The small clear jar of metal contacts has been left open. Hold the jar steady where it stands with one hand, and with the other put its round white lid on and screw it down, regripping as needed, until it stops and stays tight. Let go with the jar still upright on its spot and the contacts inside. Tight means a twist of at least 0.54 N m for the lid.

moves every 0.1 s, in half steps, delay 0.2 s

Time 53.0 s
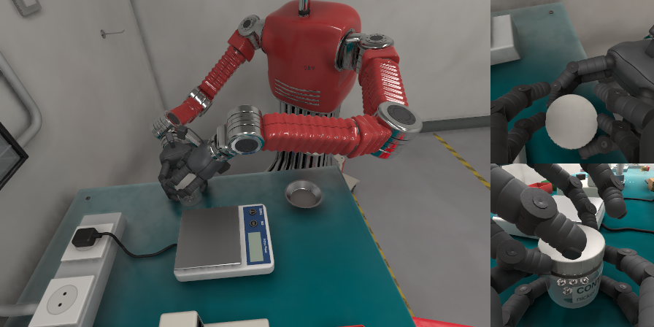C542 R456623365538526411408500461050t519467646i518533646m482534646r482467646e446630495 L455610365430567524532500595044t518530647i518470647m482466647r482534647e574588370

Ri502466488m502464488r502534488 L502498501500524500500m500521495r500480495
Ri502466488m502464488r502534488 L502496501500512500500m500522495r500479495
Ri502466488m502464488r502534488
Ri502466489m502464488r502534488 Lm500523494r500478494
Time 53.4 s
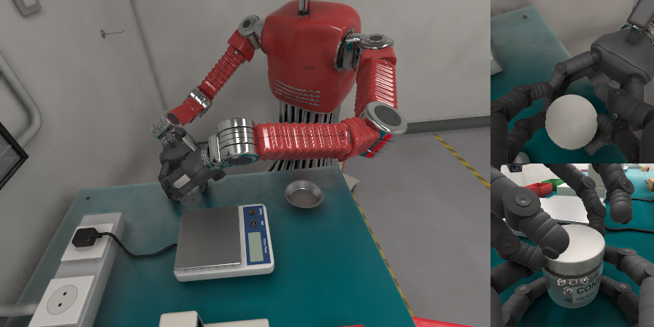C542 R456623365538526411408500461050t519467646i518533646m482534646r482467646e446630496 L455610365435567536548500587044t518530647i518470647m482466647r482533647e568588372

Ri502466489m502464488r502534488 Lm500524494
Ri502466488m502464488r502534488 Lt500503500i500497500m500522494r500480494
Ri502466488m502464488r502534488 Lt500506500i500494500m500518495r500483495
Ri502466488m502464488r502534488 Lt500509500i500491500m500514496r500487496
Ri502466489m502464488r502534488 Lt500510500i500490500m500510497r500491497
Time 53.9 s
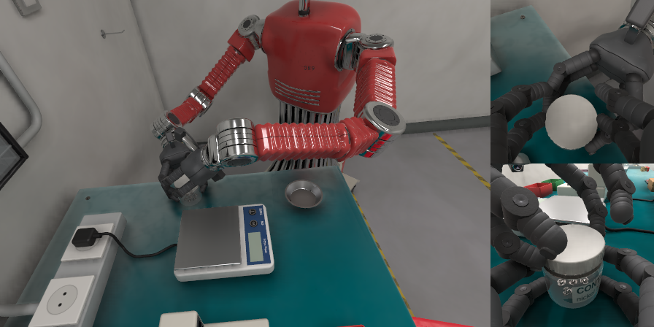C542 R456623365538526411408500461050t519467646i518533646m482534646r482467646e446630496 L455610365435567536549500587049t518532647i518468647m482466647r482533647e568588372

Ri502466488m502464487r502534488 Lm500509497r500493497
Ri502466488m502464487r502534488 L502496501m500508498r500494498
Ri502466488m502464488r502534488 Lm500506498r500495499
Ri502466488m502464488r502534488 Lm500505499r500497499
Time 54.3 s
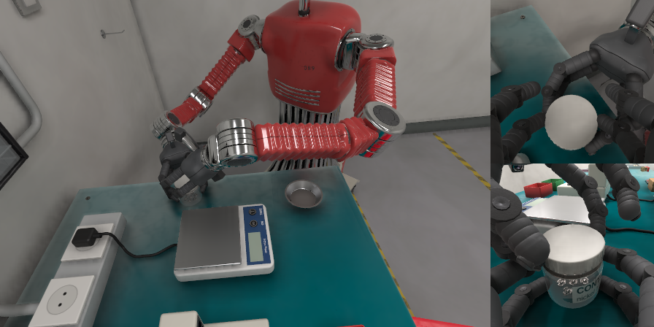C542 R456623365538526411408500461050t519467646i518533646m482534646r482467646e446630495 L455611365435567536549500587068t518542646i518458647m482465646r482534645e568588372

Ri502466489m502464488r502534488 Lm500504499r500498500
Ri502466488m502464487r502534488 Lm500502500r500499500
Ri502466488m502464487r502534488 Lm500501500r500501500
Ri502466488m502464488r502534488 Lm500499500r500502500
Ri502466488m502464488r502534488 Lm500499500r500503500
Ri502466488m502464487r502534488 Lm500498500r500504501
Ri502466488m502464487r502534488 Lm500497501r500505501
Ri502466488m502464487r502534488 L500494500500492500500m500496501r500505501
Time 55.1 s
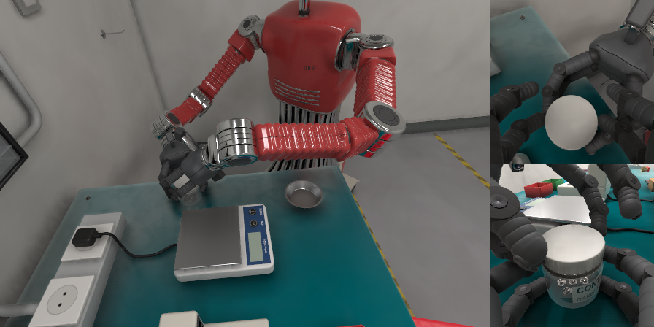C542 R456623365538526411408500461050t519467646i518533646m482534646r482467646e446630495 L455610365435567536549500587068t518542647i518458647m482463646r482537646e568588372

Ri502466488m502464488r502534488 L500492500500482500500m500496500r500505500
Ri502466488m502464488r502534488 L502486501500466500500m500497500r500504500
Ri502466488m502464487r502534488 L502482501500452500500r500501500
Ri502466488m502464487r502534488 L502484501499444502500
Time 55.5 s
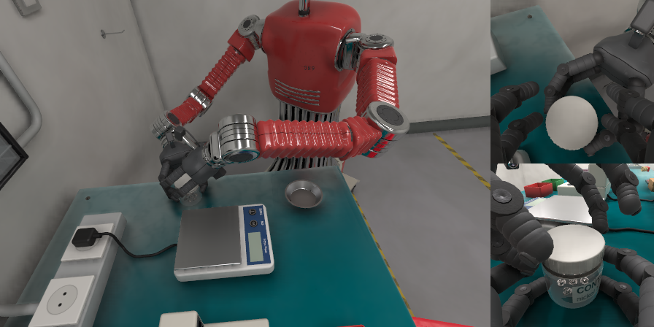C542 R456623365538526411408500461050t519467646i518533646m482534646r482467646e446630495 L455610365433567531541499591068t518542647i518458647m482460646r482542647e570588371

Ri502466488m502464487r502534488 L502492501499442502500
Ri502466488m502464487r502534488 L502498504500444500500
Ri502466488m502464488r502534488 L500496503500444500500
Ri502466488m502464488r502534488 L500496503500442500500
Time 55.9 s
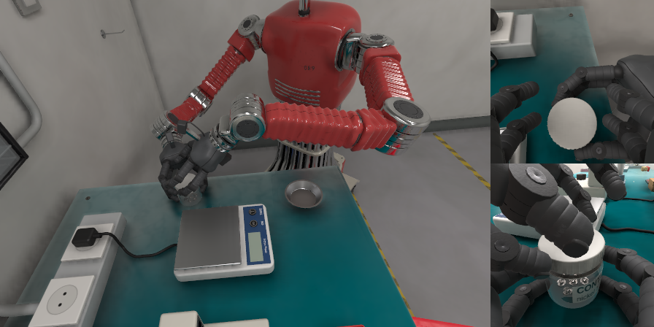C542 R456623365538526411408500461050t519467646i518533646m482534646r482467646e446630495 L455608364426567498498500600068t518542647i518458647m482459647r482542647e579583369

Ri502466488m502464487r502534488 L500496500500440500500
Ri502466488m502464487r502534488 L499496502500442500500e464482507
Ri502466488m502464487r502534488 L499496502500442500500
Ri502466488m502464487r502534488 L502496501500442500500
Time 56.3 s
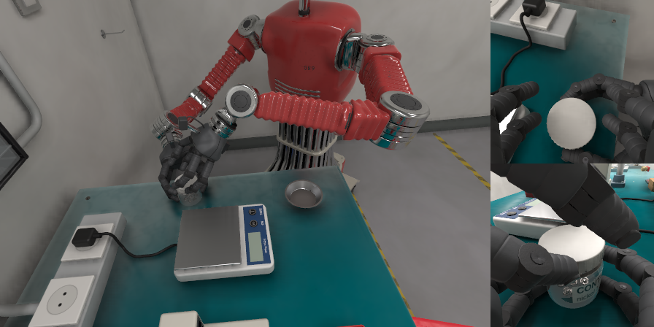C542 R456623365538526411408500461050t519467646i518533646m482534646r482467646e446630495 L455608363433567469458500591068t518542647i518458647m482459647r482542647e575580369

Ri502466488m502464487r502534488 L502496501500442500500
Ri502466488m502464487r502534488 L502500501500442500500
Ri502466488m502464487r502534488 L499504502500442500500
Ri502466488m502464487r502534488 L499506502500440500500
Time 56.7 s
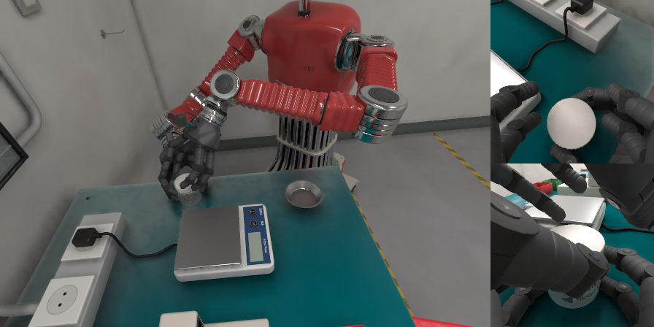C542 R456623365538526411408500461050t519467646i518533646m482534646r482467646e445630495 L455608363448567448429500571068t518542647i518458647m482459647r482542647e567578372

Ri502466488m502464487r502534488 L500506503498444499500
Ri502466488m502464487r502534488 L502504501498458499500
Ri502466489m502464488r502534488 L502502501500474500500
Ri502466489m502464488r502534488 L501500498500486500500
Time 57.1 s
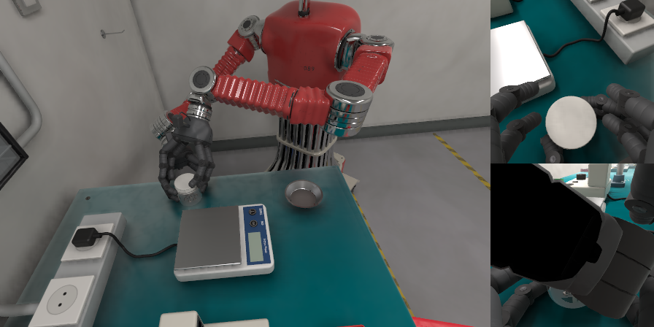C542 R456623365538526411408500461050t519467646i518533646m482534646r482467646e445630495 L456609362474567430406500535068t518542647i518458647m482459647r482542647e550577380

Ri502466488m502464487r502534488
Ri502466488m502464487r502534488
Ri502466488m502464487r502534488
Ri502466488m502464487r502534488 Lt500498500i500502500m500502500r500498500
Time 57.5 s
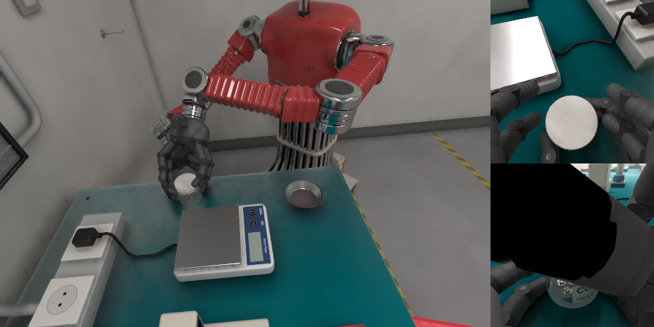C542 R456623365538526411408500461050t519467646i518533646m482534646r482467646e445630495 L456610362479567429404500529068t518542647i518458647m482459647r482542647e547577381

Ri502466488m502464487r502534488 L500498503t500495500i500505500m500505500r500495500
Ri502466488m502464487r502534488 L500500503t500491500i500509500m500509500r500491500
Ri502466488m502464487r502534488 Lt500490500i500511500m500511500r500489500
Ri502466488m502464487r502534488 Lt500496500i500503500m500503500r500497500
Ri502466488m502464487r502534488 L502498501t500495499i500508498m500510498r500491498
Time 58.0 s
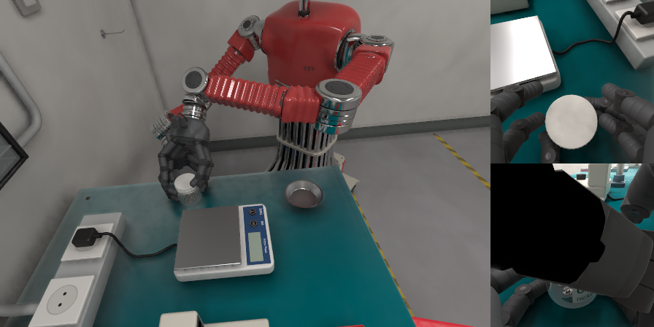C542 R456623365538526411408500461050t519467646i518533646m482534646r482467646e445630495 L456610362479567429404500529053t518534647i518466647m482465647r482535647e547577381

Ri502466488m502464487r502534488 Lt500488496i500519494m500522494r500478494
Ri502466489m502464488r502534488 Lt500479493i500531489m500535488r500466488
Ri502466489m502464488r502534488 L502496501500502500500t500481493i500527489m500536487r500464487
Ri502466488m502464487r502534488 L502496501500508500500t500491497i500513495m500534489r500466489
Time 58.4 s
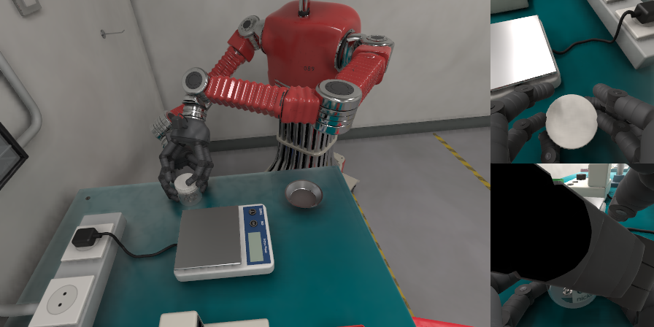C542 R456623365538526411408500461050t519467646i518533646m482534646r482467646e445630495 L456611362479567429404500529021t518521643i518484642m482467646r482534646e547577381

Ri502466488m502464487r502534488 L502496501500516500500t500514506i500479509m500506501r500494501
Ri502466489m502464488r502534488 L502496501500528500500t500516507i500476510m500507501r500492501
Ri502466489m502464488r502534488 L502496501500536500500i500479507m500508500r500491500
Ri502466488m502464487r502534488 L500498500500538500500i500491502m500511499r500489499
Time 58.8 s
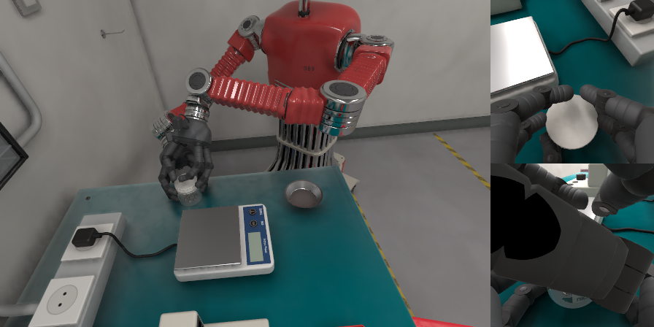C542 R456623365538526411408500461050t519467646i518533646m482534646r482467646e445630495 L456610362471567432408501540026t518523645i518481644m482466647r482534647e551577379

Ri502466488m502464487r502534488 L500498500500538500500m500512499r500487498
Ri502466488m502464487r502534488 L502498501502540501500m500513499r500486498
Ri502466488m502464487r502534488 L501498498502540501500m500515498r500486497
Ri502466488m502464487r502534488 L500498500500540500500m500516497r500485497
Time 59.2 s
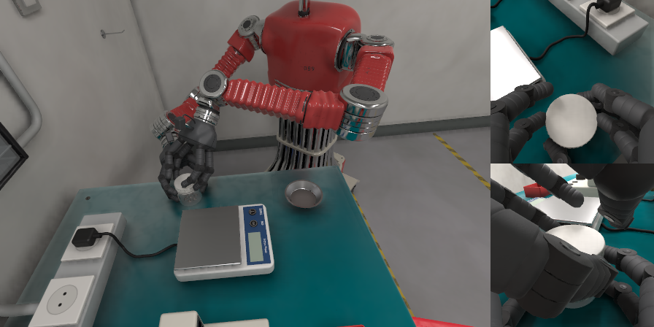C542 R456623365538526411408500461050t519467646i518533646m482534646r482467646e445630495 L456610363454567442422501563039t518527646i518473646m482465648r482534648e561578374

Ri502466488m502464487r502534488 L500498500500540500500m500517496r500483496
Ri502466488m502464487r502534488 L500498500502540501500m500518496r500482496
Ri502466488m502464487r502534488 L500498500502540501500m500519496r500481496
Ri502466488m502464487r502534488 L500498500500538500500m500521495r500480495
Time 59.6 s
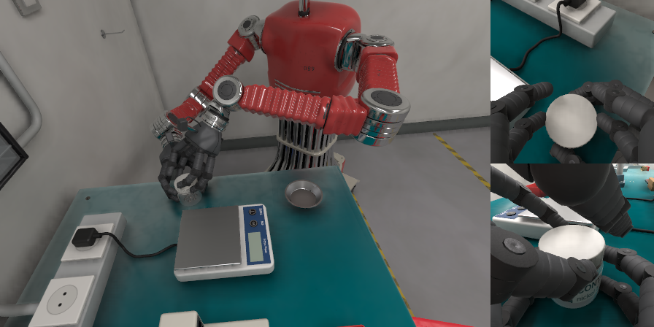C542 R456623365538526411408500461050t519467646i518533646m482534646r482467646e445630495 L455610363439567458443500582039t518527646i518473646m482466648r482533648e571580371

Ri502466488m502464487r502534488 L500498500500536500500m500522495r500479495
Ri502466488m502464487r502534488 L500498500500532503500m500523494r500478494
Ri502466488m502464487r502534488 L500496500500528503500m500524494r500477494
Ri502466488m502464487r502534487 L500496500500524500500m500525493r500476493
